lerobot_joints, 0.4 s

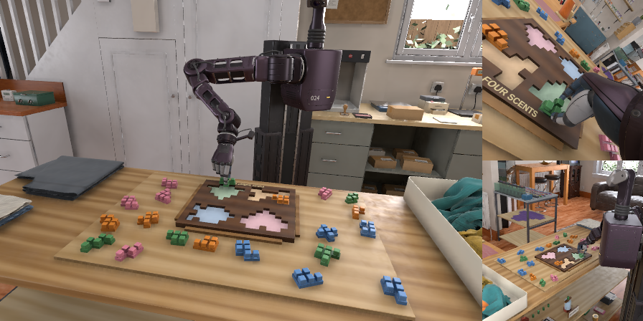R joints 92 127 -135 136 14 -45 78, 210 -418 50, 2 1 -100, 83 -56 1, 17, tips 12 18 104, 13 57 105, 5 38 53, -8 35 47, -18 34 43. Torso joints 697. Base. Camera 992 -727 444, -85 39 -36, 41 91 3
{"j1.pos": 92.3, "j2.pos": 127.4, "j3.pos": -134.8, "j4.pos": 135.8, "j5.pos": 13.6, "j6.pos": -45.1, "j7.pos": 77.6, "grip.pos": 21, "thumb_x.pos": 12.1, "thumb_y.pos": 18.5, "thumb_z.pos": 104.4, "index_x.pos": 12.9, "index_y.pos": 57.2, "index_z.pos": 105.4, "middle_x.pos": 5.5, "middle_y.pos": 38.0, "middle_z.pos": 52.7, "ring_x.pos": -8.0, "ring_y.pos": 35.1, "ring_z.pos": 47.3, "little_x.pos": -18.0, "little_y.pos": 34.5, "little_z.pos": 42.9, "t1.pos": 697.1, "forward.pos": 0.0, "left.pos": 0.0, "turn_left.pos": 0.0}

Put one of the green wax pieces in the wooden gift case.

{"j1.pos": 94.5, "j2.pos": 127.1, "j3.pos": -138.1, "j4.pos": 134.2, "j5.pos": 11.4, "j6.pos": -44.5, "j7.pos": 78.4, "grip.pos": 1, "thumb_x.pos": 13.6, "thumb_y.pos": 30.0, "thumb_z.pos": 102.1, "index_x.pos": 14.2, "index_y.pos": 45.9, "index_z.pos": 102.6, "middle_x.pos": 5.5, "middle_y.pos": 37.5, "middle_z.pos": 53.3, "ring_x.pos": -8.0, "ring_y.pos": 35.3, "ring_z.pos": 47.1, "little_x.pos": -17.8, "little_y.pos": 34.5, "little_z.pos": 42.8, "t1.pos": 697.1, "forward.pos": 0.0, "left.pos": 0.0, "turn_left.pos": 0.0}
